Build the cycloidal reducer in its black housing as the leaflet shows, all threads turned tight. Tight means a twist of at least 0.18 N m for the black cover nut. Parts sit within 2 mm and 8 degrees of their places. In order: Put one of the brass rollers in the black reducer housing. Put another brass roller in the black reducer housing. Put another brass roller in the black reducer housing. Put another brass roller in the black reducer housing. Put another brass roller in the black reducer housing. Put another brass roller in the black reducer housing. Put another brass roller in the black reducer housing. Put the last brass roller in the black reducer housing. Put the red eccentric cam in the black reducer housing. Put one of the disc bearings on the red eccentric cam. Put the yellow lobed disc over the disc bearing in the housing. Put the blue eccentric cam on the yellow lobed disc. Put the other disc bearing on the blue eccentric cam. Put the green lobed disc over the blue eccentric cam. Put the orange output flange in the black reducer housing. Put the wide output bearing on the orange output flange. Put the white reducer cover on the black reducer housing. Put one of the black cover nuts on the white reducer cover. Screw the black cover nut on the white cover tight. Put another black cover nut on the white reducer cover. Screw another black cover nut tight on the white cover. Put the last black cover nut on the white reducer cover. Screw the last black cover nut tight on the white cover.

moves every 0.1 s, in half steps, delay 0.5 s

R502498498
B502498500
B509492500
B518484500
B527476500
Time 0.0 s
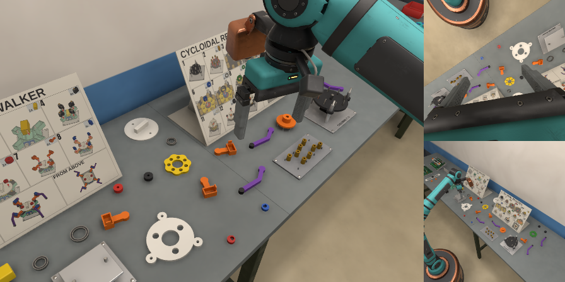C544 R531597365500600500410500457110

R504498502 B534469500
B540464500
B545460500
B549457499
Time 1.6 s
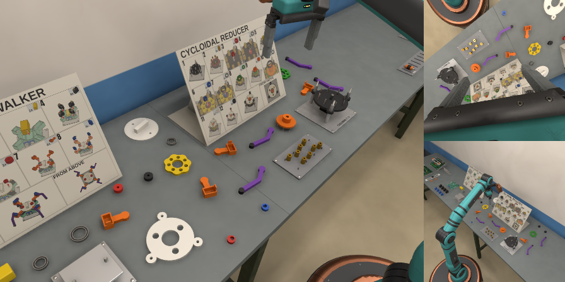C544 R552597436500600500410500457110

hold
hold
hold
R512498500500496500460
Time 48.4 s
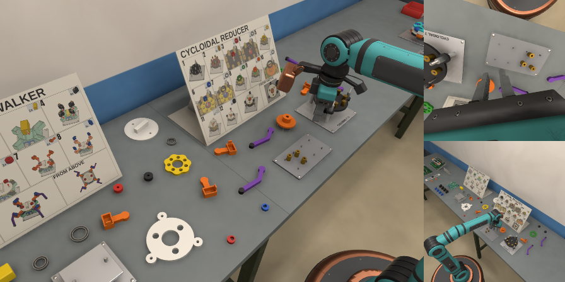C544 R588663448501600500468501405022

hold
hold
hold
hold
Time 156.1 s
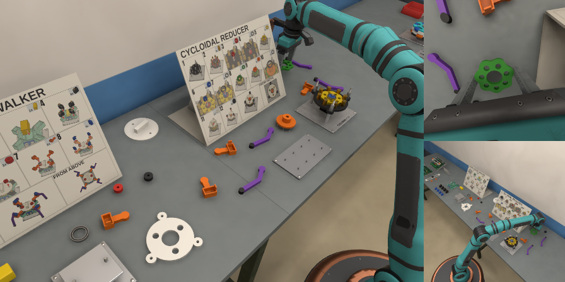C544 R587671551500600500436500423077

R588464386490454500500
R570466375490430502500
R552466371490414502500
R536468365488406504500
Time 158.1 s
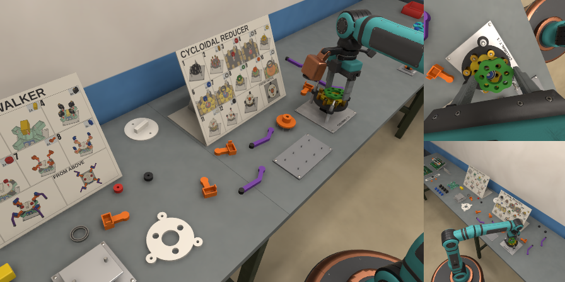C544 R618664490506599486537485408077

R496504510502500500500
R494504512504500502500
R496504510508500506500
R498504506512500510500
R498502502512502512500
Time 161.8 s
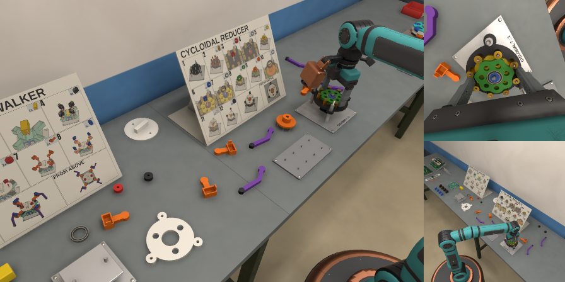C544 R617670492500600500537500407086

R500464498
R500440498
R496426496
R484430490
R466446481500502500500
R441472469
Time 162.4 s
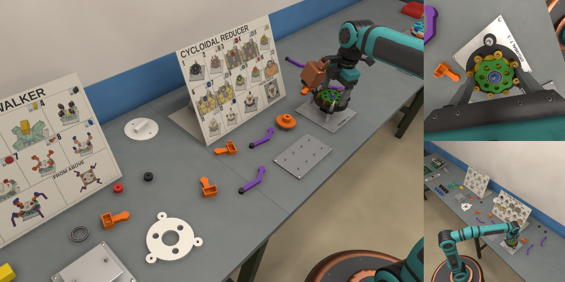C544 R617668492500600500537500407085

R417494457500504500500
R395514446500504500500
R379528440500506500500
R373542436500506500500
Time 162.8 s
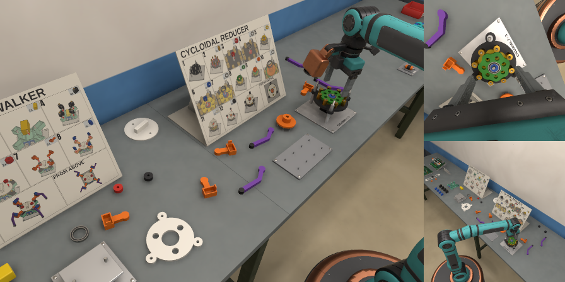C544 R615657491500600500537500407085

R375552436500506502500
R391558442
R411560452500504502500
R439558467
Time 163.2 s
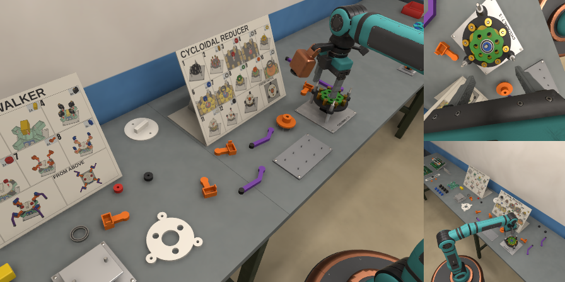C544 R597659483501600500535500406085

R462550481
R482532490500502502500
hold
R500502498
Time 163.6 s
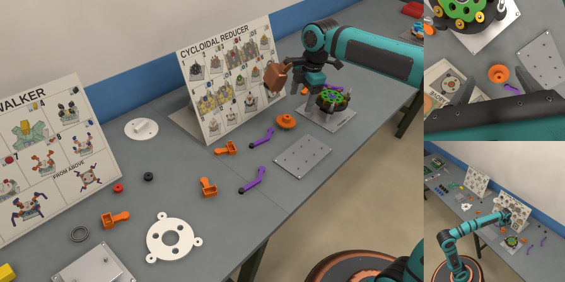C544 R581667475500600500532500405085

hold
hold
hold
hold
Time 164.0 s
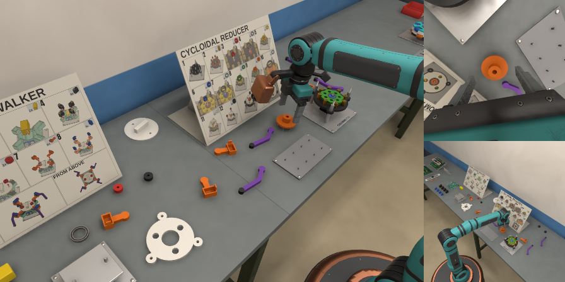C544 R576674472500600500531500405085

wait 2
R502502498500500500460
R502504498500500500460
R502510498500500500471
R502514498
R502518498
R502520500
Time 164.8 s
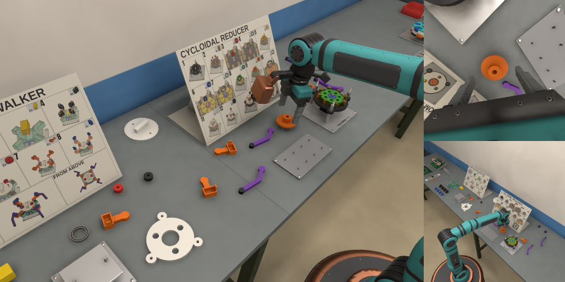C544 R576674472500600500531500405082

R502520500
R502516500
R502512498
R502508498
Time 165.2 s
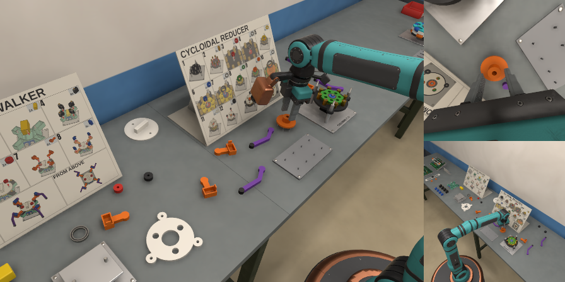C544 R576676472500600500531500405042

hold
hold
hold
hold
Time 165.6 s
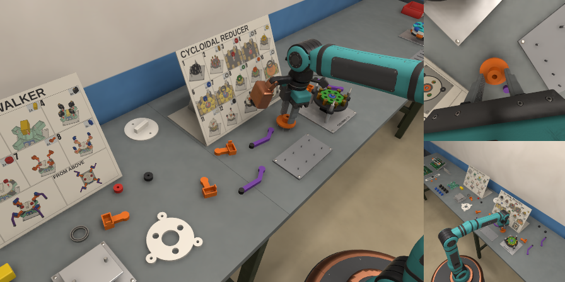C544 R576680472500600500531500405042

R502498498500500500460
R502498498500500500460
R500498498500500500460
hold
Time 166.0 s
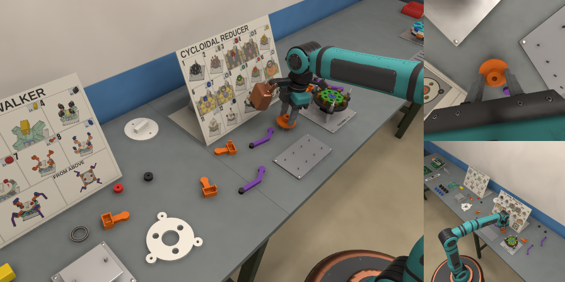C544 R576681472500600500531500405042

hold
hold
R502482500
R502464500
R502430498
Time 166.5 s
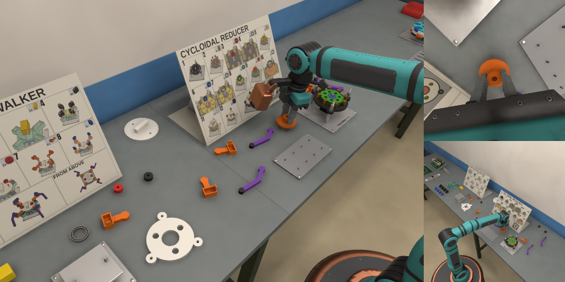C544 R576681472500600500531500405028

R504404498
R510390502500498500500
R520392508
R532406515500496500500
R546418521
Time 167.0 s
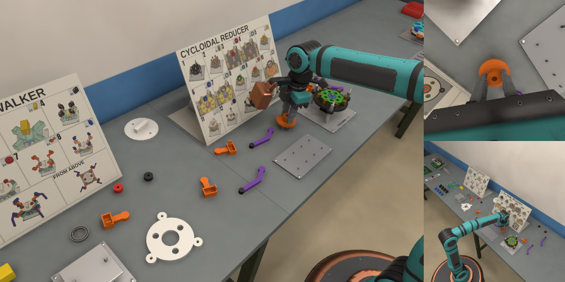C544 R576676472500600500531500405028

R560432527500496500500
R573442533
R589458542500496498500
R601468548500496498500
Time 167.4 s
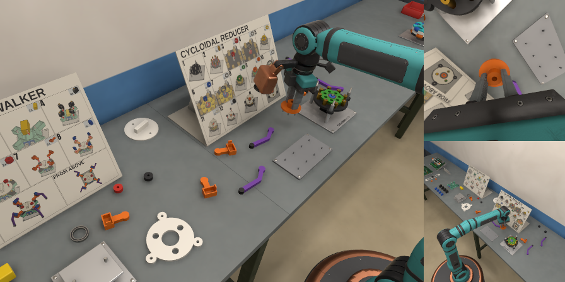C544 R579659473500600500532500405028

R617482556500494498500
R625492560
R617508556502496500500
R599522546502496500500
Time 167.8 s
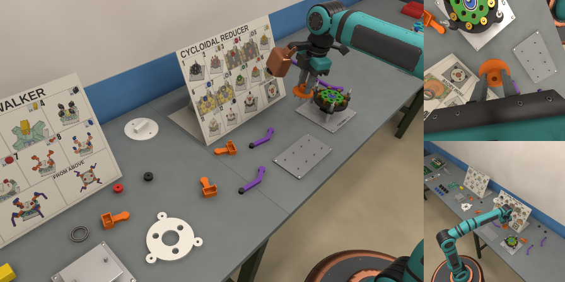C544 R589649479499600500534500406028

R569540531
R542552519
R520558508
R508552502
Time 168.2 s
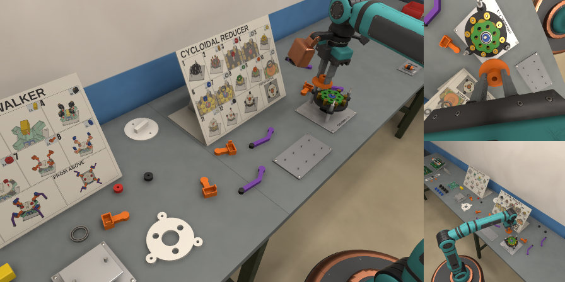C544 R608648488499600499537500407028

R502534498
hold
hold
hold
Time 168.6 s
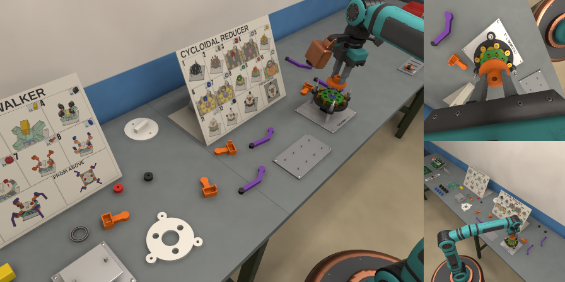C544 R617655493500600500538500407028

R500498498
hold
hold
R500498498
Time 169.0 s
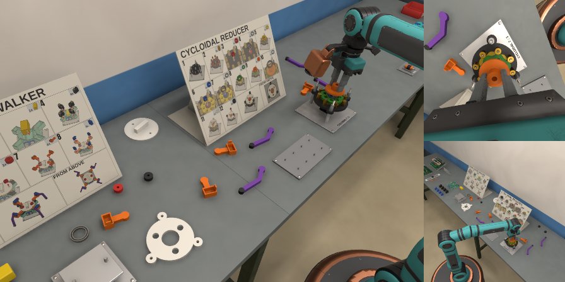C544 R617660493500600500538500407028

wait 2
R498502498
R500504498
R500508498
R500508498
R500508498
R500508498
R500510498
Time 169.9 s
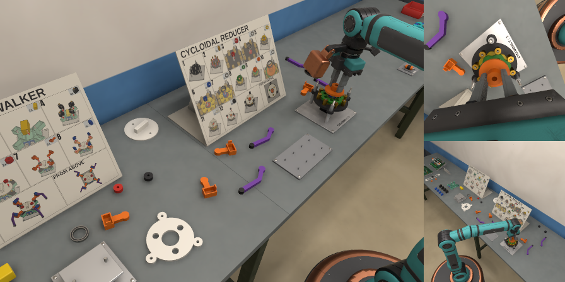C544 R617661493500600500538500407028

R500512498
R500512498
R500512498
hold
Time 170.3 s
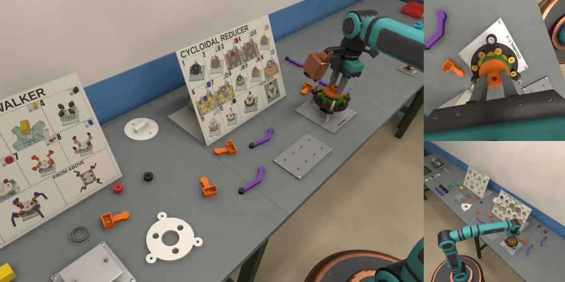C544 R617662493500600500538500407028

hold
hold
R502500498500500500510
R502500498500500500508
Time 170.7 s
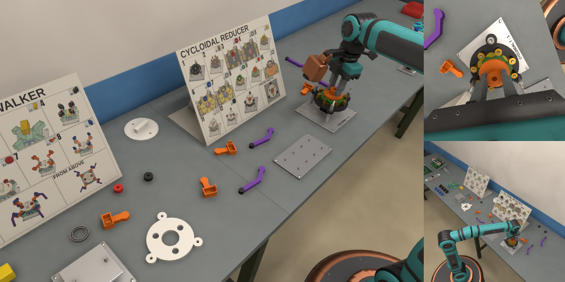C544 R617665493500600500538500407028

hold
R500498498
hold
hold
R500478498
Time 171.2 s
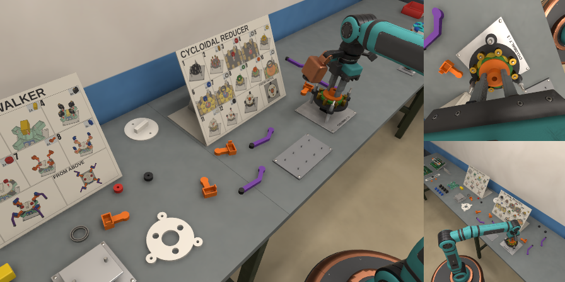C544 R617665493500600500538500407038

R500460496
R492438492
R482428484
R462430471
R441444455
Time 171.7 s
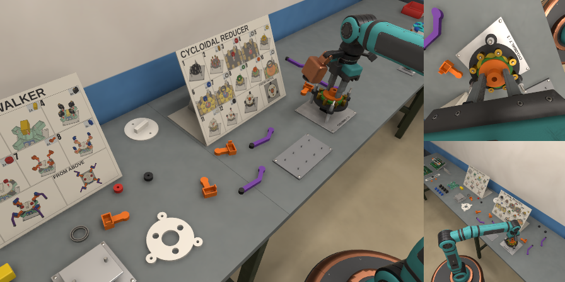C544 R617665493500600500538500407036

R415462439500498500500
R395478424
R380492412
R370502404
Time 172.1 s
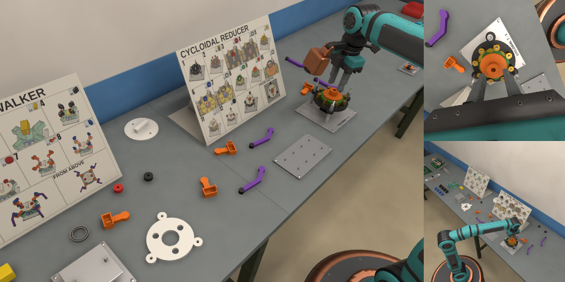C544 R614653490500600500538500407036

R364508398
R360510398
R360510398500498502500
R360512398
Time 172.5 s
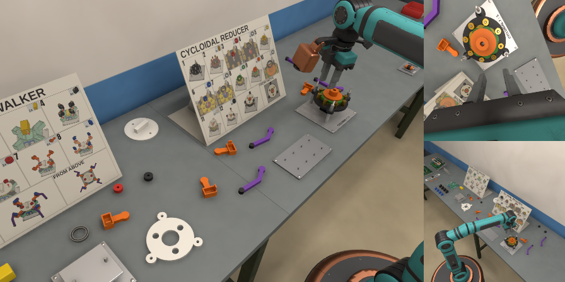C544 R597650478500600500539500408036

R360512398
R360510398498498502500
R360510398
R360512398
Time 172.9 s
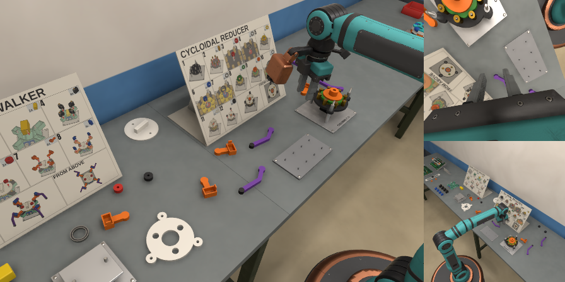C544 R574652462501600501539500408036

R360512396
R360512396500498502500
R360510398
R360512398
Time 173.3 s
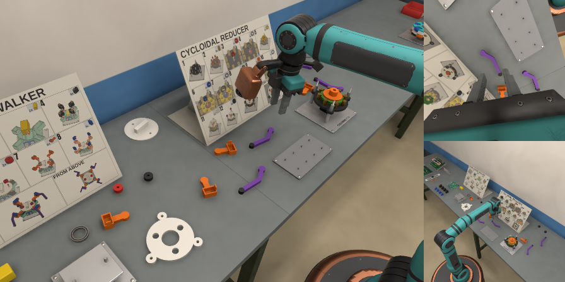C544 R554653447500600501540500408036

R360510398
R360512398498498502500
R360510398
R360512400
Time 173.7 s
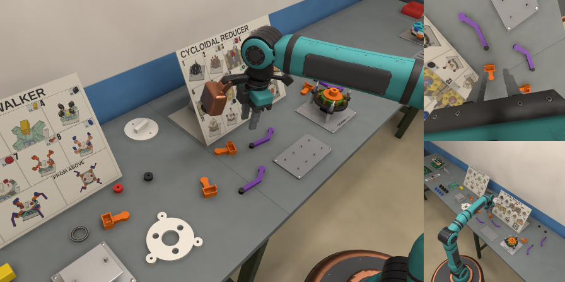C544 R528656429500600501541501409036

R360512398
R360512398500498500500
R360510398
R360510400
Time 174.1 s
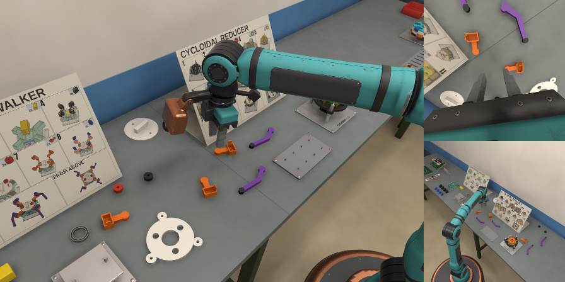C544 R508658414500600501541500409036

R362512400
R362512400498498502500
R362512398
R364512400
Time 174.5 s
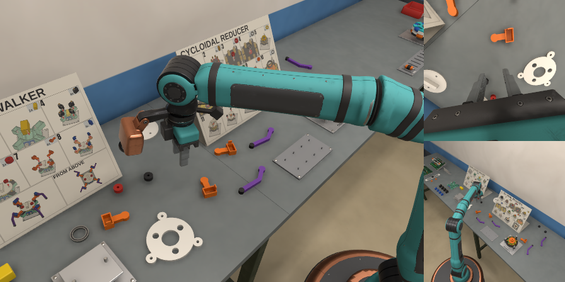C544 R482660396501600501542500409036

R370518404
R380526412
R397540424
R419550439
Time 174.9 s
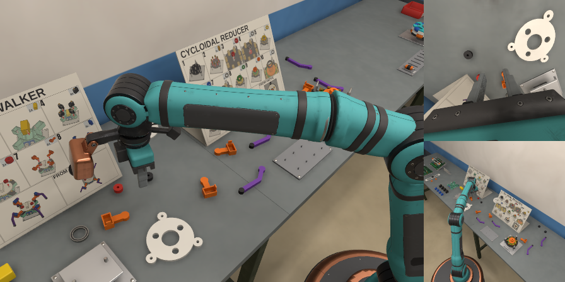C544 R459662379501600500543500410036

R447554457
R468550475
R488534490
R496518496
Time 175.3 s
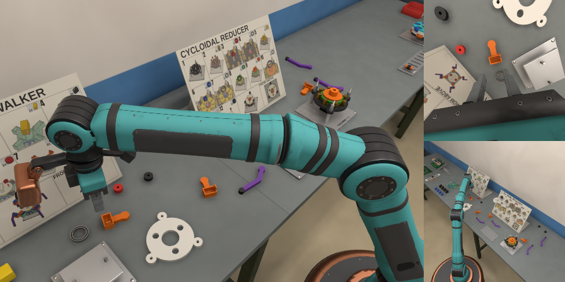C544 R440667365501600500543500410036

hold
R502498498
hold
hold
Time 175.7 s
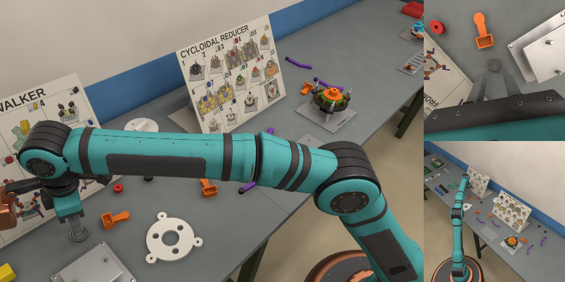C544 R434675361500600500543500410036

hold
hold
R504496500
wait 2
R504506500500500500516
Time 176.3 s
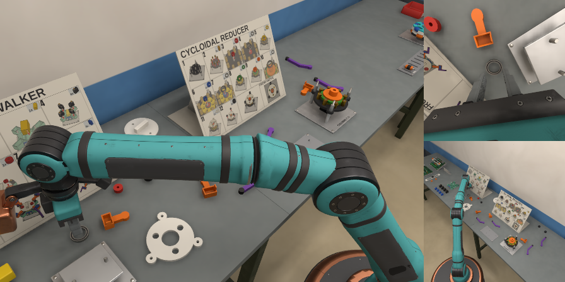C544 R434676361500600500543500410036

R502518500
R502530500
R502538500
R502538500
R502534500
R502526498
R502518498
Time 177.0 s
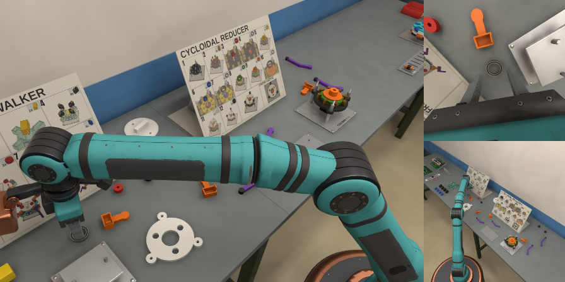C544 R434678361500600500543500410052

hold
hold
hold
R502498500
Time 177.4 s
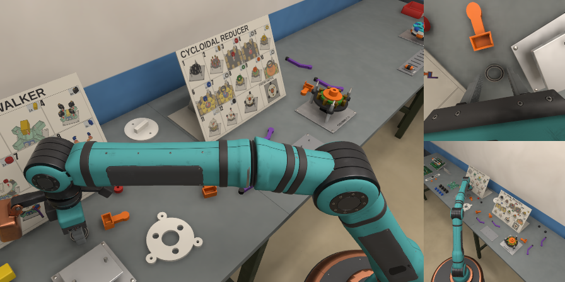C544 R434685361500600500543500410052

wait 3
R504496498500498500460
R504496498500498500460
R504496498500500500460
R502496500500500502490
